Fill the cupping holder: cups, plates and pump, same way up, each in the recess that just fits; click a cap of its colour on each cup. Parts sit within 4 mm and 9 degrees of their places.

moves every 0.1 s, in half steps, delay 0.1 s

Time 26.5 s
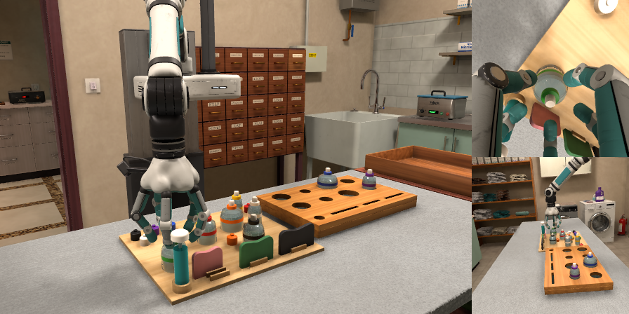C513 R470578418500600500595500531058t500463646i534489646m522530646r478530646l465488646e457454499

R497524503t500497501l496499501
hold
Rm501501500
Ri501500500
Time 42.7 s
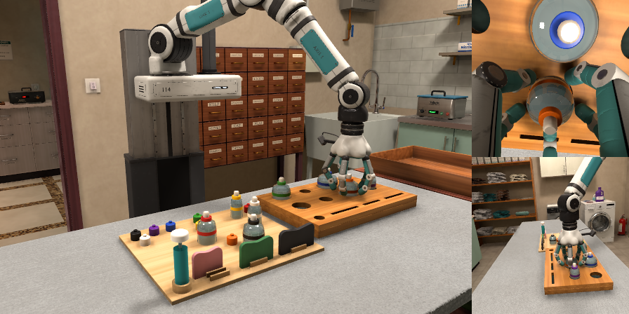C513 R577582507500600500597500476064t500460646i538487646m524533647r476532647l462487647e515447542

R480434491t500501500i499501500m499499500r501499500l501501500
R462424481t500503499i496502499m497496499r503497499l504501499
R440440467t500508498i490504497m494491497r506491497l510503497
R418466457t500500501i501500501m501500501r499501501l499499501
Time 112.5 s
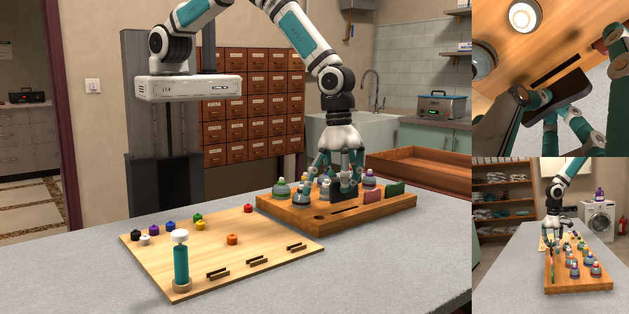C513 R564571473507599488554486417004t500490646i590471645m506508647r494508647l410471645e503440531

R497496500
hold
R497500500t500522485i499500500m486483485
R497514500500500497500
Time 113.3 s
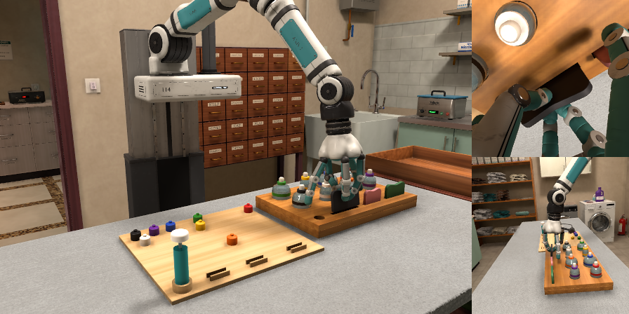C513 R565578474510599487554483417004t500490646i589471645m506508647r494508647l410471645e504443530

R493500507
R494500506503500503500
R497500503507500504500
R500502497513500507500
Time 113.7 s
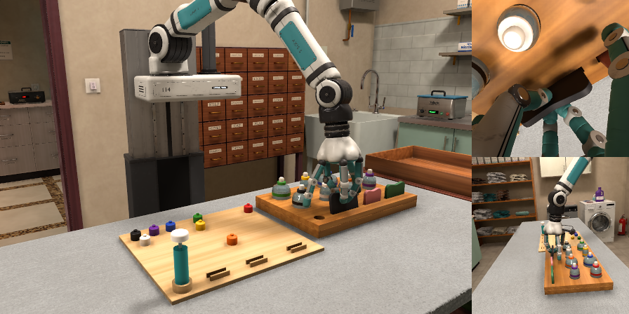C513 R565579475509599487554484417004t500490646i589471645m506508647r494508647l410471645e505444530

R503506492518500510500
R503510492517500511500
R501510493510500507500
R500504497506500503500
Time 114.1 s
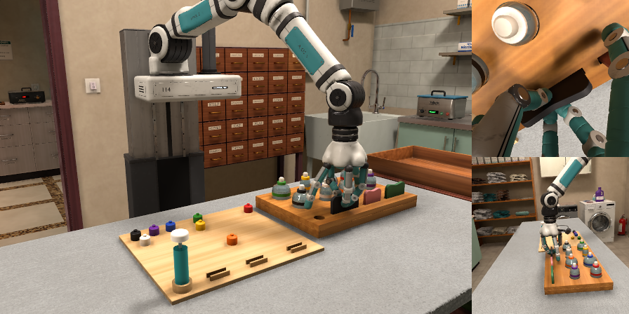C513 R565580474503600497554496416004t500489646i589471645m506508647r494508647l410471645e506452527

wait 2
Rt500517489m489487489r511487490
Rt500506497m496495497r504495497
Rt500499500m500501500r500501500
hold
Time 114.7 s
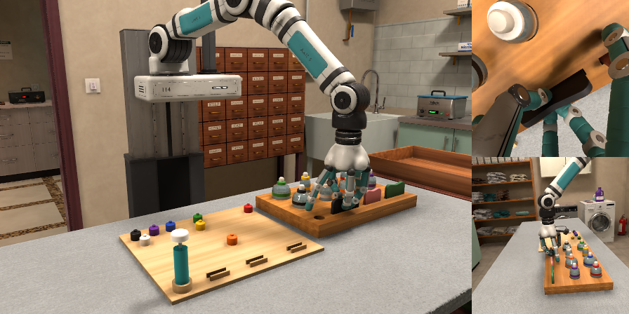C513 R566582473500600501554501416005t500489646i589471645m506508647r494508647l410471645e506455526

Rt500500499m500501499r500500499
Rt500500499m500500499r500500499
Rt500498499m501502499r498502499
Rt500493500i508498496m504505500r496506500l492497496
Rt500489500i513496492m505507500r495507500l487496492
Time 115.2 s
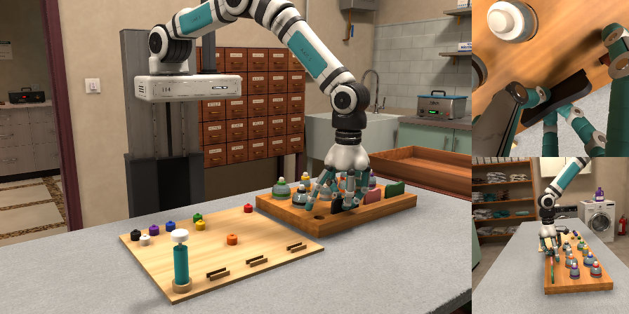C513 R566582473500600501554501416009t500486646i589471645m508510647r493510647l410471645e506455526

Rt500493500i513496492l487496492
Rt500498500i513496491l489496492
Rl489496491
Ri507498495l491497492
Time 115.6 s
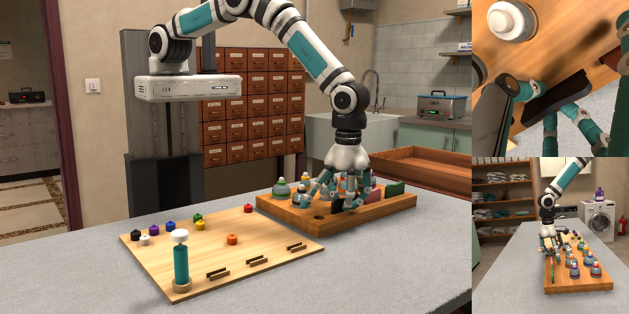C513 R566582473500600501554501416026t500478646i602467637m512516647r488516647l397467637e506455526

Ri505498496
Ri505498496
hold
Rl499500499
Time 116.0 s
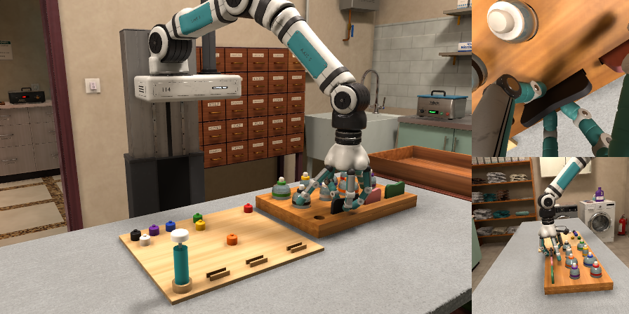C513 R566582473500600501554501416026t500479646i612463630m512517647r488517647l388464630e506455526

R499494501i501500499
R499472501
R496448501
R496440501
R496448501499500501500
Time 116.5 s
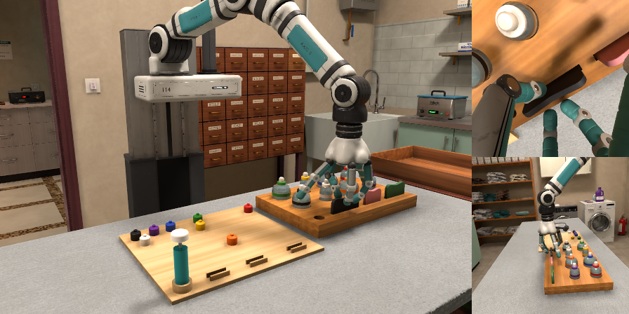C513 R566576473500600501554500416026t500479646i613463629m512517647r488517647l388464629e506450527

R499468501
hold
hold
hold
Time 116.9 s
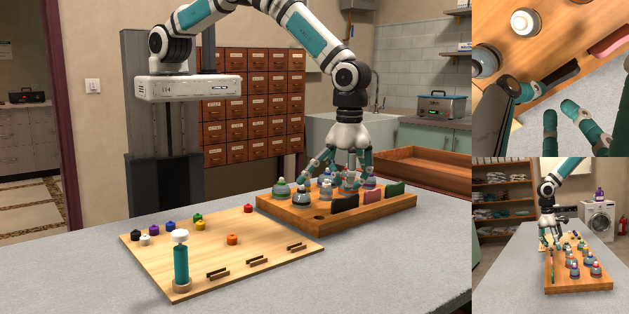C513 R566569473500600500554500416026t500479646i613463629m512517647r488517647l387464629e504446528

Rm500501500r500501500
Rt500490504i496501503m506508503r494508503l503501503
Rt500471507i488504510m519526507r481526507l512504510
Rt500447504i479507515m532544504r468544504l521507515
Rt500448499i477507514m534547497r466547497l523507515
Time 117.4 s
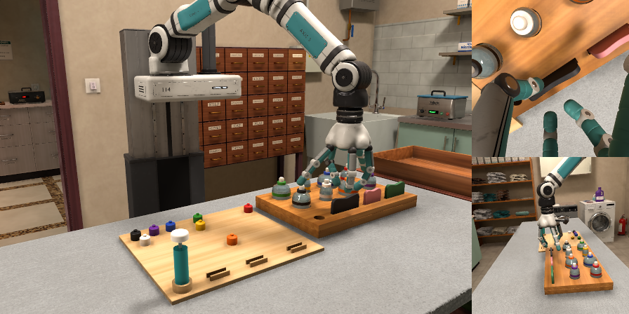C513 R566569473500600500554500416046t500468650i609465632m518525650r482525650l390465632e504446528

Rt500460493i483506509m524534493r475534493l517505509
Rt500479494
Rm505507497
hold
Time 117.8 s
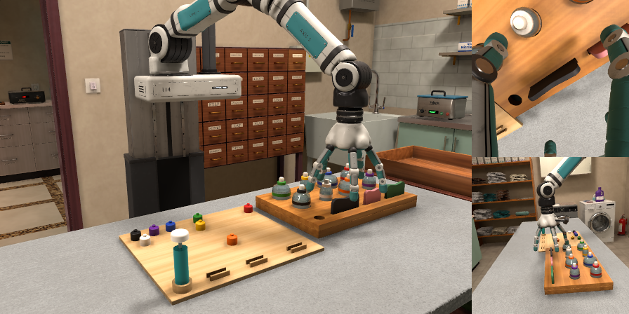C513 R566569473500600500554500416158t500413648i587472646m551570648r449570648l413472646e504446528

Ri498500501l501501501
R492482497t500511500i495501501m498497500r502497500l504502501
R486460491t500513500i492502500m496494500r504494500l508503500
R468452476t500511500i490503500m494492500r506492500l510503500
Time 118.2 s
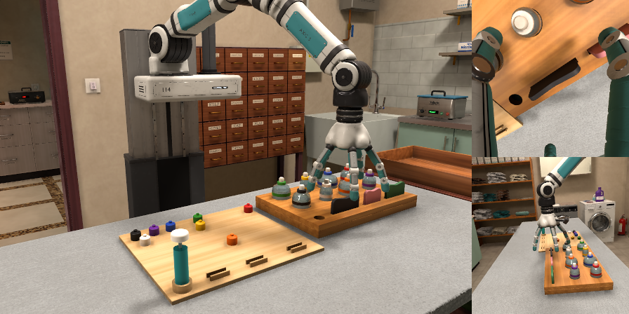C513 R565568473500600500554500416158t500412647i585472647m552572647r448572647l415472647e504445528

R444458457t500507499i490503499m494492499r506492499l510503499
R428472444t500505500i490503500m494492500r506492500l510503500
R424484440t500504500i490504500m494492500r506492500l510503500
R421496440t500504500i489504500m494491500r507491500l510503500
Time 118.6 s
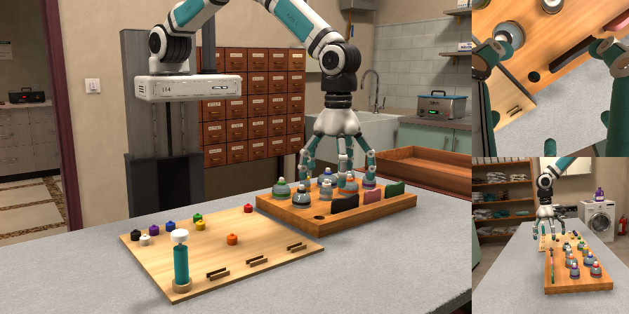C513 R555560464500600500554500416135t500426647i572476646m545562647r455561647l428477647e497439526

R421498440t500505500i489504500m494491500r507491500l511503500
R424498440t500506500i489504500m494491500r507491500l511504500
R424498440t500507500i489503500m494491500r506491500l511504500
R421498440t500508500i489503500m493491500r507491500l511504500
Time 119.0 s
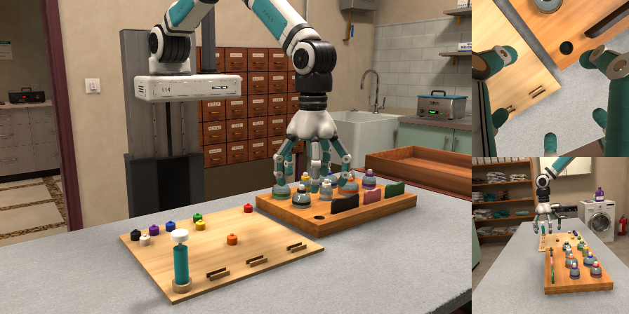C513 R540559452500600500554500416117t500430647i561480646m538553647r462552647l439480647e489439519

R421498440t500508500i489504500m493491500r507491500l511504500
R421498440t500509500i489504500m493491500r507490500l511504500
R424498440t500509500i489504500m493491500r507490500l512504500
R424498440t500509500i489504500m493490500r507490500l512503500
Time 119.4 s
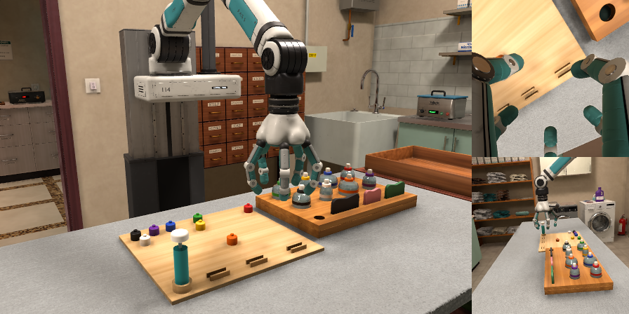C513 R522559437500600500554500416090t500441647i547485647m530541647r471541647l453485647e481442512

R423498438t500510500i488504500m493490500r507490500l512503500
R421496440t500511500i488503500m493490500r507490500l511503500
R423498441t500511500i490503500m493490500r507491500l507502500
R424498440t500511500i495501500m496495500r504495500l505502500
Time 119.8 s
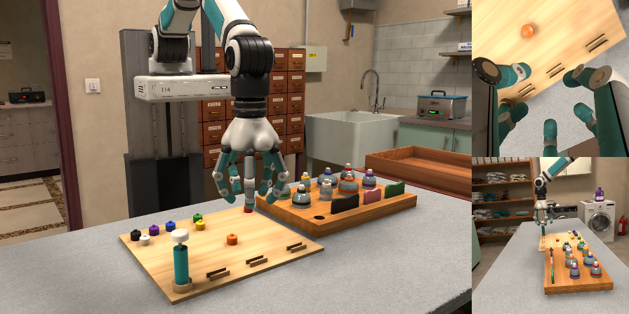C513 R505559423500600500554500416064t500453647i533489647m522530647r479529647l466489647e473447506

R424498440t500511500i497501500m497496500r503496500l504502500
R423500441t500511500
R423502441t500504498i493502497m495494497r504494497l507502497
R434506447t500510495i484505492m490486492r510486492l517505492
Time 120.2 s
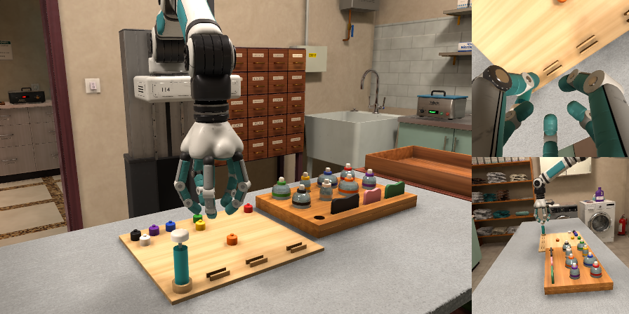C513 R488559409500600501554501416045t500467647i528491647m517524647r483523647l472491647e465457500

R448512458t500502500i501500500m500501500r499501500l500499500
R468512476t500505499i497501499m498497499r502497499l504501499
Rt500508497i492503496m495493496r505493496l508503496
Rt500499501i505498502m503504502r496505502l494499502
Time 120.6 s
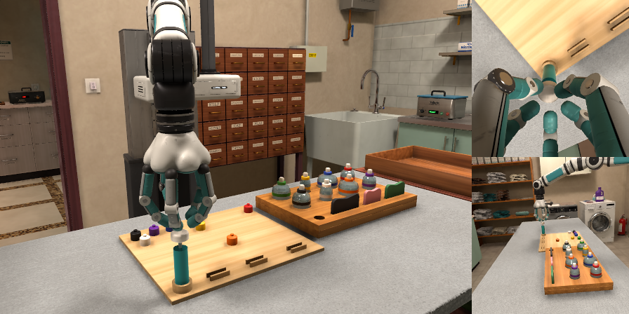C513 R477562399500600501554501416032t500473645i522493644m513519645r487518644l479493644e459472496

Rm505507503r495507503
R499498504
Rl495498502
Rt500499501
